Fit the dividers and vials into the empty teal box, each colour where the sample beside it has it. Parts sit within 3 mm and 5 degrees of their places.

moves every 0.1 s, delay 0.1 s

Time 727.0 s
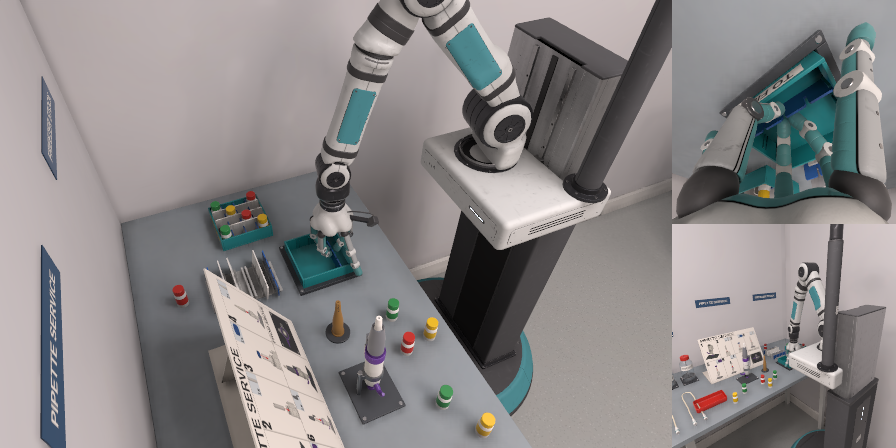C545 R499723457498600498407498462010t500488647i599468641m508511647r492511647l400468639e538566467

R499475500500500501500i510496491l490497492
R492465497499499507500i507498494
R484462493497499515500i505498495l496498496
R473473487494500522500i504499496l498499498
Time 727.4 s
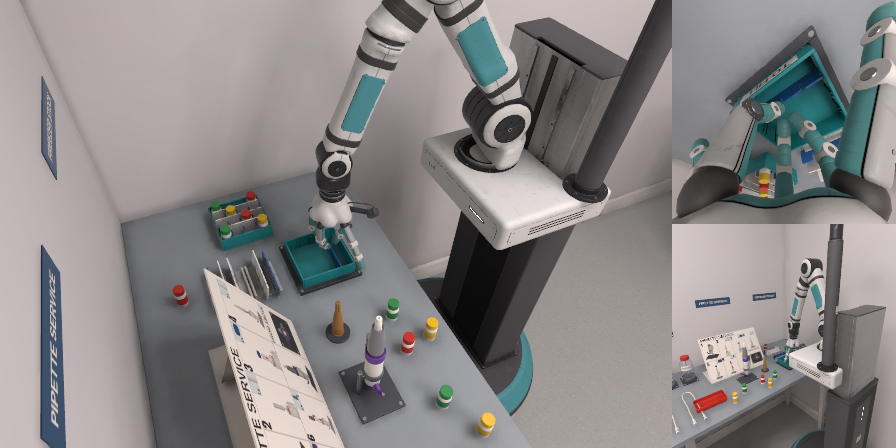C545 R497713456494600498408493462009t500488647i608465633m508510647r492511647l389464631e547560468

R461487482493500524500
R450494479496500512500
R446496477501500497500
R453500480504499485500i501500500
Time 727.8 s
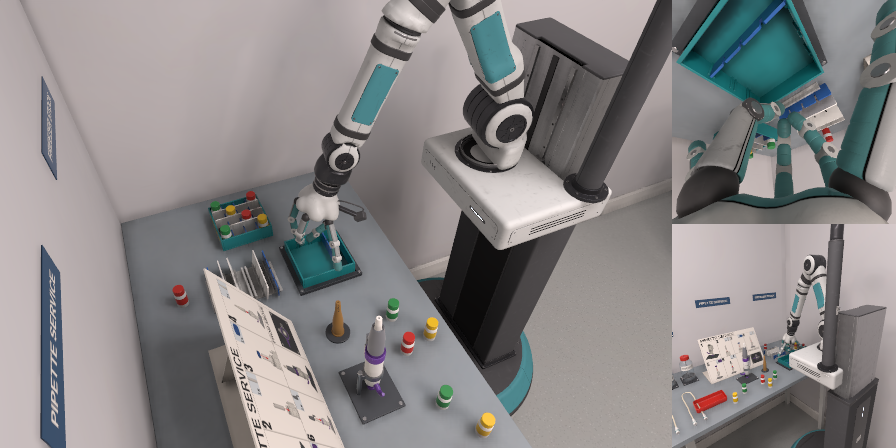C545 R476705448468594491413467463009t500488647i612464629m508510647r492511647l387463629e547560467

R464502484506499479500
R475507489506500480500
R485514494504500486500
R493514498502500493500
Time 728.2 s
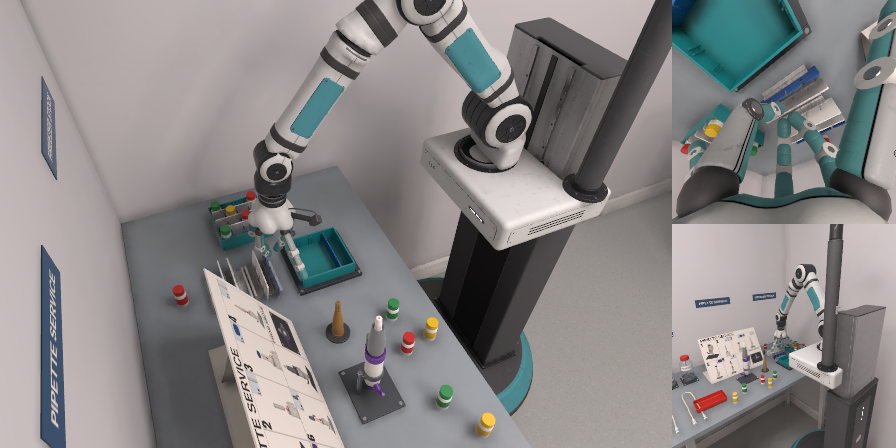C545 R463707442493600498408493461009t500488647i613463629m508510647r492511647l387463629e534569462

R498510500
R500505501500500500500
R500502501
hold
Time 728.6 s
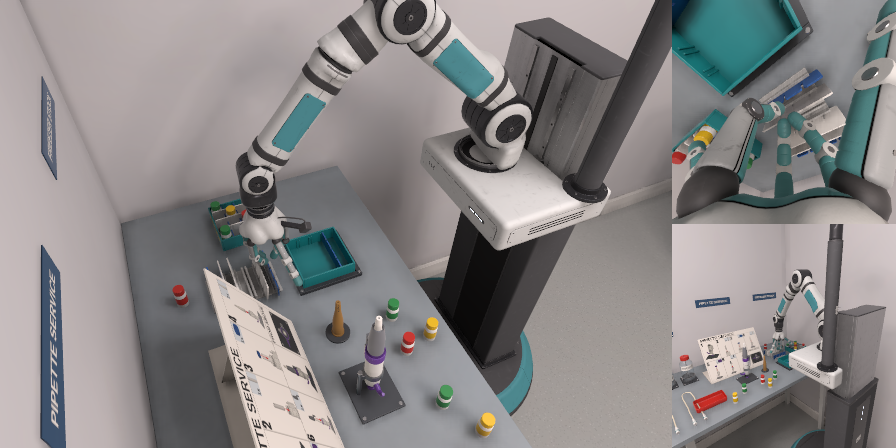C545 R461712441500600500408500461009t500488647i613464629m508510647r492511647l387463629e528575461

hold
hold
R501508501
R501516500
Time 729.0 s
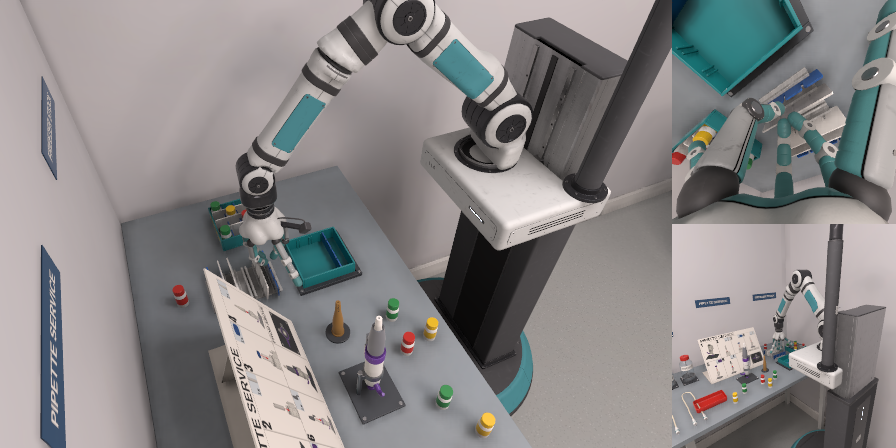C545 R461712441500600500408500461009t500488647i613464629m508510647r492511647l387463629e528575461

R501518500
R500515500
R501512501
R501509501t500502500m498498500r501498500
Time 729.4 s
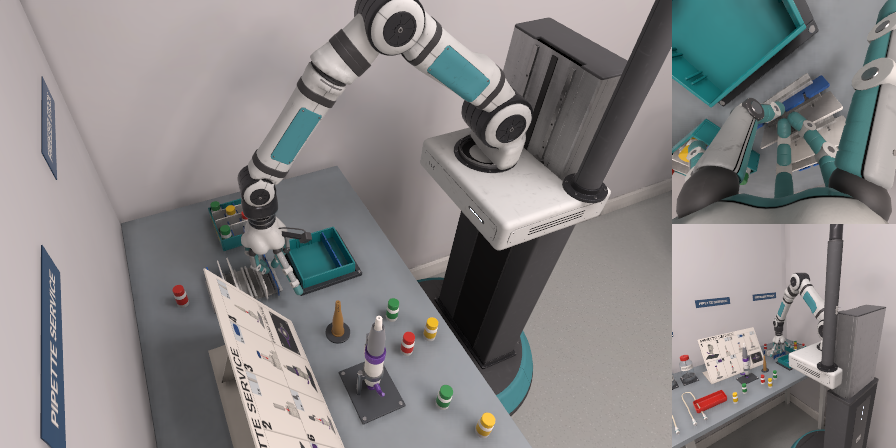C545 R461720441500600500408500461009t500488647i613464629m508510647r492511647l387463629e524579459

R501505501t500505500m496495500r503495500
Rt500505500m496495500r504496500
Rt500506500m495494501r505494502
Rt500503498m496495498r504496499
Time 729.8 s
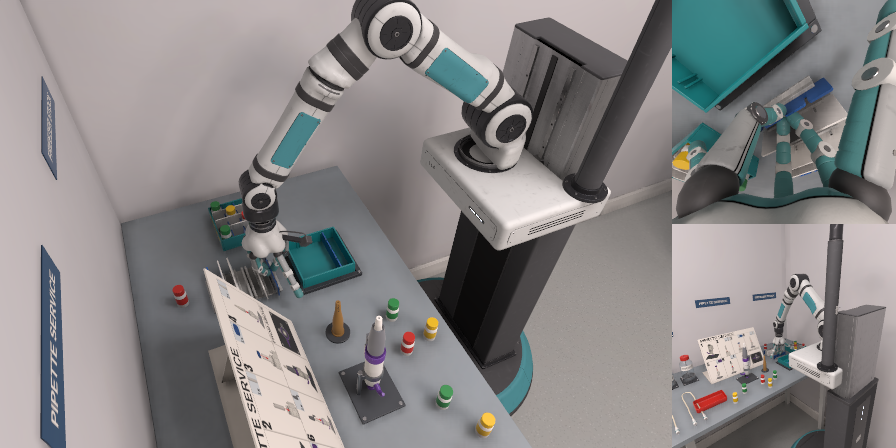C545 R461722441500600500408500461003t500491648i613464629m506508649r493508649l387463629e523581459

Rt500505496i498500502m495494494r505495494l503501503
Rt500509493i494502505m493492491r507492490l506502505
Ri493502506l506502505
Ri494502505l506502505
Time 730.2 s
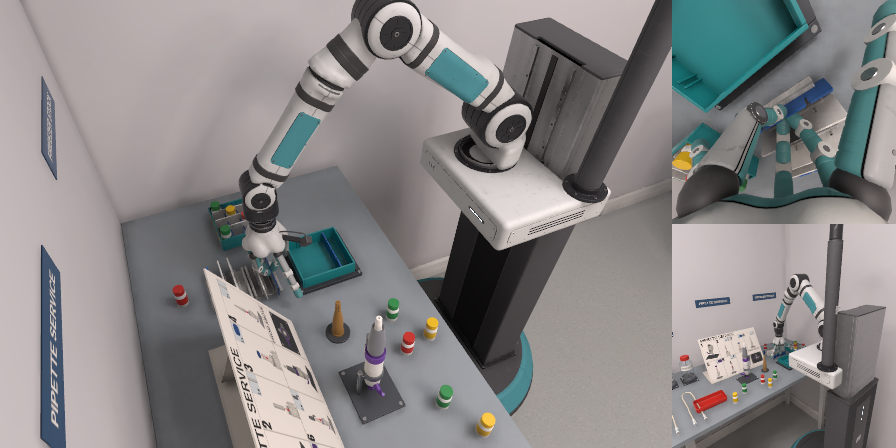C545 R461722441500600500408500461001t500493646i609465633m506507648r494507648l391465633e523581459

Rt500507496i494502505m494492494l506502505
R500496501i494502505l506502505
R500486501i494502504l506502504
R502473502l506502504
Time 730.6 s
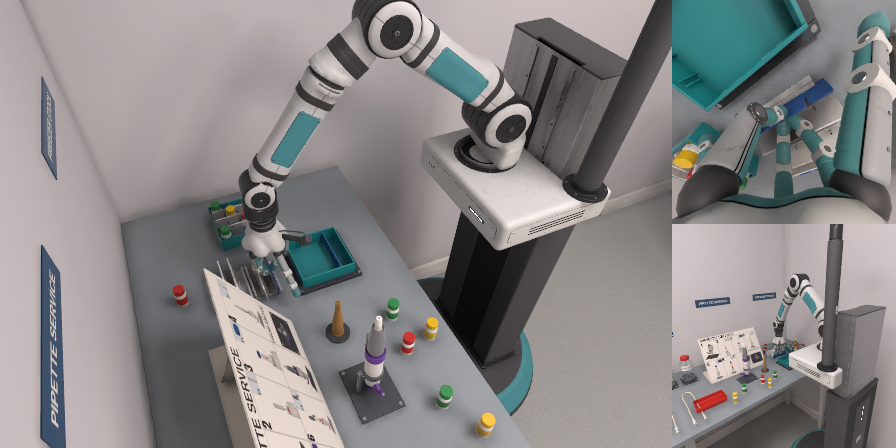C545 R461721441500600500408500461001t500493646i602467638m506507648r494508647l398467638e523580459

R509461504
R517457508501500501500i495501503l505502503
R534471516502500501500i494502503m494493495
R550491523502500502500
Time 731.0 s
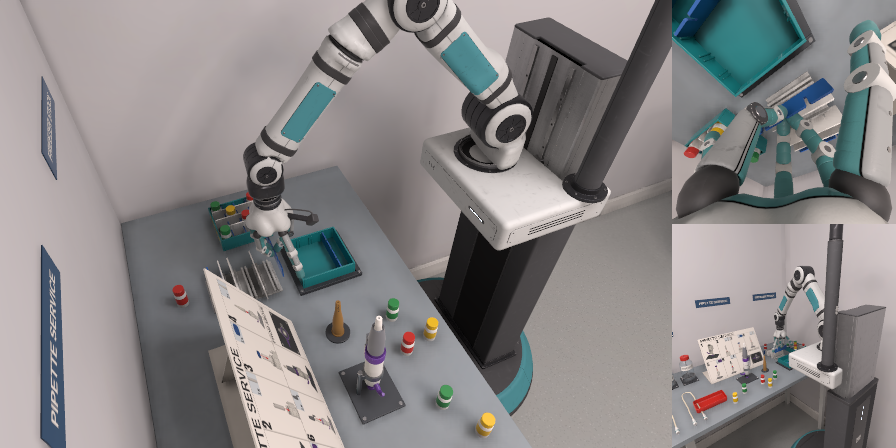C545 R467705443498600501408499461001t500493646i597468642m506507648r494508647l404469642e533570462

R554503525502500502500i496501502l503501502
R550508523502500502500i496501502l503501501
R533514515502500501500
R516518508
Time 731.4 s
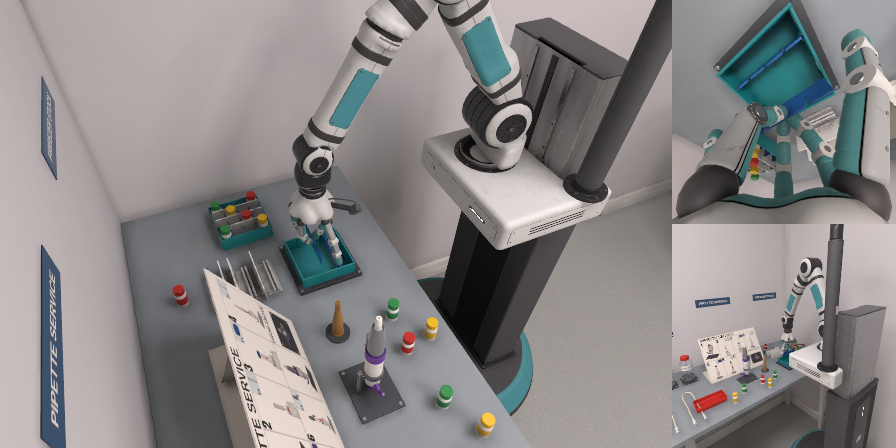C545 R489707453495600504408497461001t500493646i591470644m506507648r494508647l408470644e546561466

R505512503l502501501
hold
hold
R501499501
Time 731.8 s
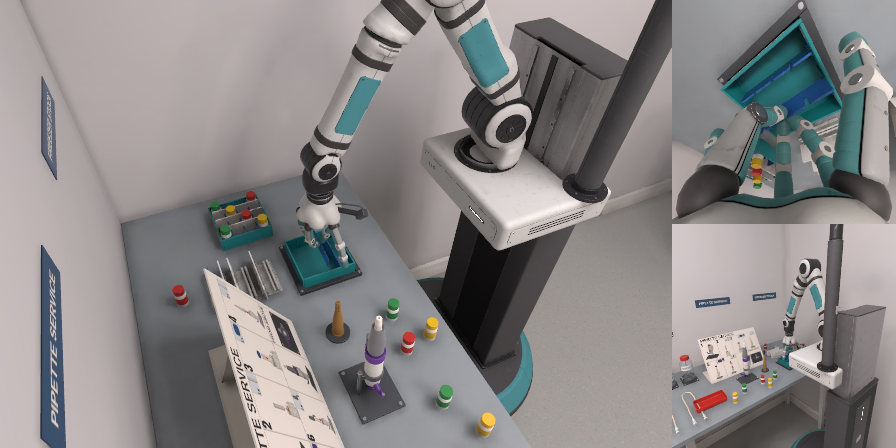C545 R491711454496600505408498461001t500493646i590471645m506507648r494508647l410471645e545562465

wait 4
Rm495494496r507492494
R501500501
R500502501498500501500
R500503501496500501500
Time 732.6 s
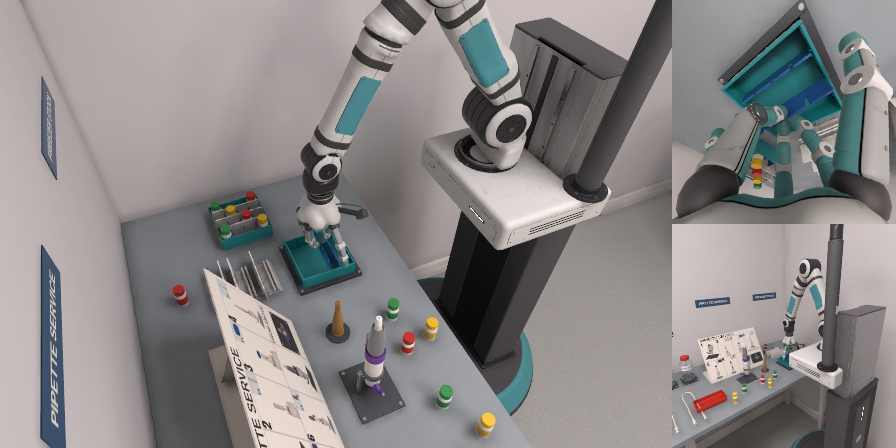C545 R491712454495600504408497461001t500493646i590471645m506508648r494508647l410471645e544562466

R500503502497500501500
R500503501
R501504500
R501504500
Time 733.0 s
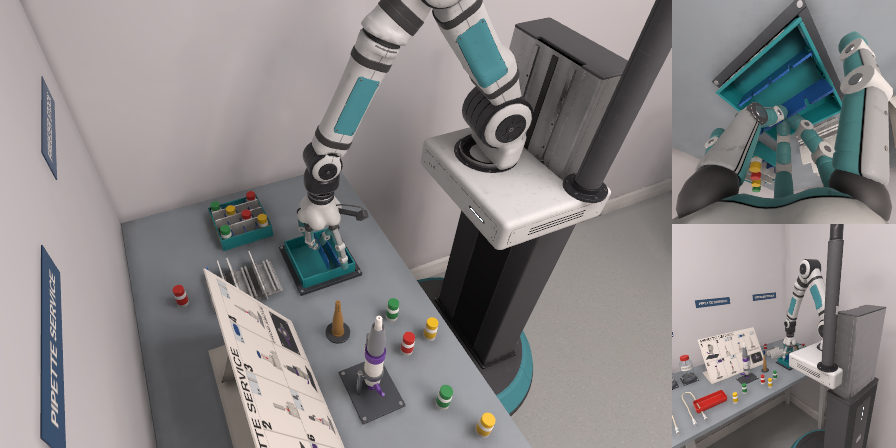C545 R491713454494600501408495461001t500493646i590471645m506508648r494508647l411471645e543562466

hold
R501500500
hold
R501500499
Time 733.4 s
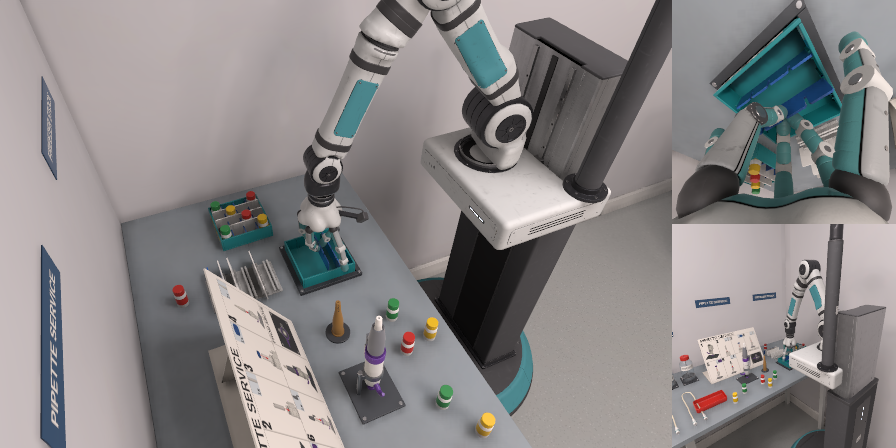C545 R491714453494600501408495461001t500493646i590471645m506508648r494508647l411471645e542563466

R501500500498500499500
R500501501497500499500
R500502502496500499500
R500502502496500499500
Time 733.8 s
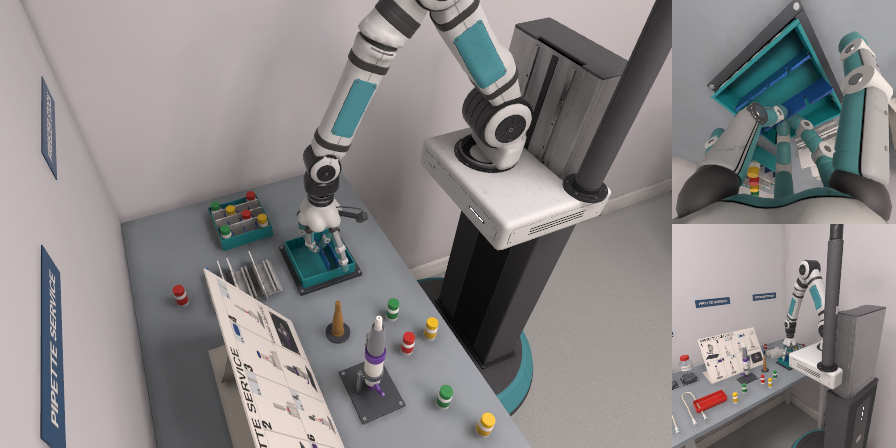C545 R491715453496600497408495461001t500493646i590471645m506508648r494508647l411471645e541563467

R500502502498500499500t500508495m495495496r508491493
R500502502
R501503502
R501503501
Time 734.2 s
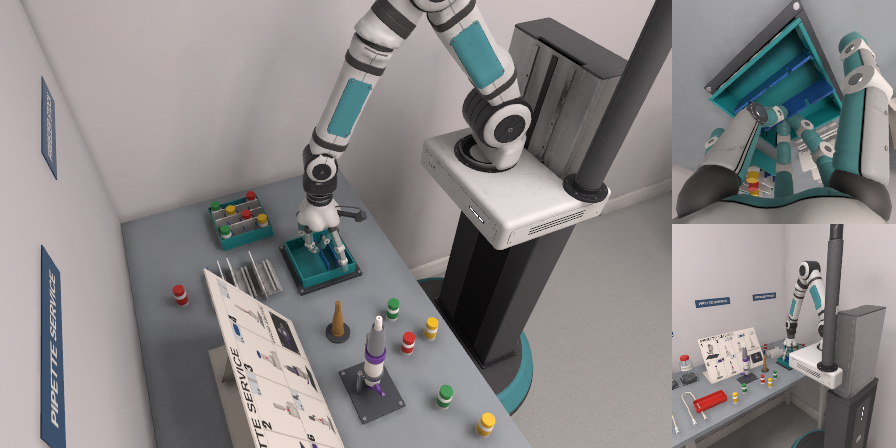C545 R491716453496600496408495461001t500494645i590471645m506508648r494508647l411471645e540564467

hold
hold
hold
R501502501
R500505501
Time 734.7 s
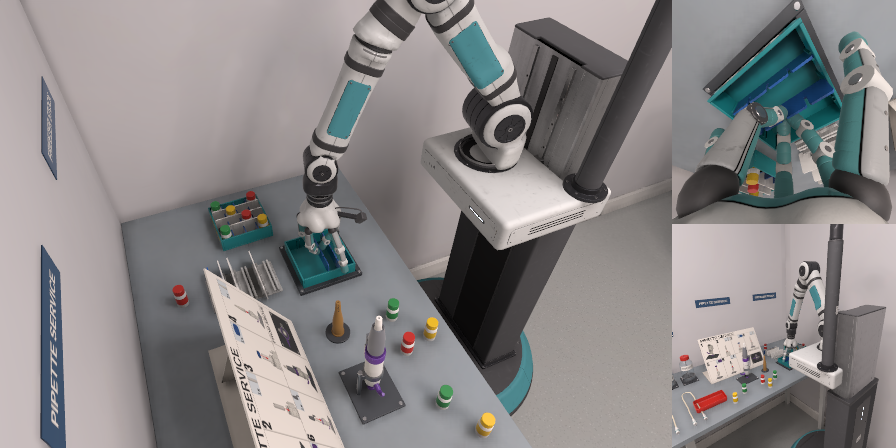C545 R491718453496600496408495461001t500494645i590471645m506508648r494508647l411471645e539565467

R500506501
R501506501
R501507501
R501507501
